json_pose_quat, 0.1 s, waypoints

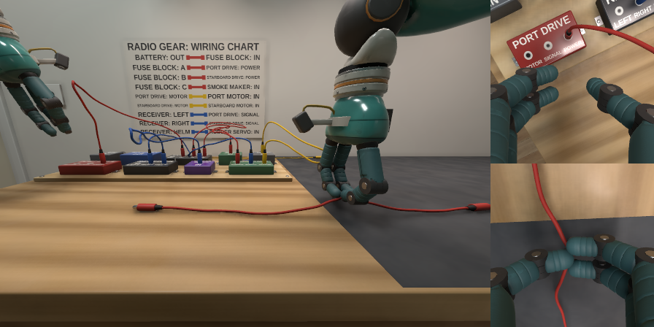R 424 -151 15, 1 -1 -100, 100 1 1, 0, tips 0 -8 129, 12 4 130, -12 3 131. L 540 389 126, 27 -20 -94, -48 -88 5, 26, tips 0 22 146, 12 -21 147, -12 -21 147. Base. Head 0 13. Camera 190 0 124, 98 0 -22, 0 -100 0
{"right": {"position": [0.424, -0.151, 0.015], "rotation": [0.005, 0.704, 0.711, 0.000], "gripper": 0.000, "thumb": [0.000, -0.008, 0.129], "index": [0.012, 0.004, 0.130], "middle": [-0.012, 0.003, 0.131]}, "left": {"position": [0.540, 0.389, 0.126], "rotation": [0.064, 0.957, -0.238, 0.155], "gripper": 0.026, "thumb": [0.000, 0.022, 0.146], "index": [0.012, -0.021, 0.147], "middle": [-0.012, -0.021, 0.147]}, "base": [0.000, 0.000, 0.000], "head": [0.000, 0.219]}

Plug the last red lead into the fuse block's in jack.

{"right": {"position": [0.424, -0.152, 0.085], "rotation": [0.000, 0.708, 0.705, 0.041], "thumb": [0.000, -0.003, 0.126], "index": [0.012, 0.000, 0.128], "middle": [-0.012, -0.001, 0.129]}, "left": {"position": [0.540, 0.389, 0.125], "rotation": [0.064, 0.957, -0.241, 0.152], "thumb": [0.000, 0.023, 0.146], "index": [0.012, -0.021, 0.146]}, "head": [-0.006, 0.217]}
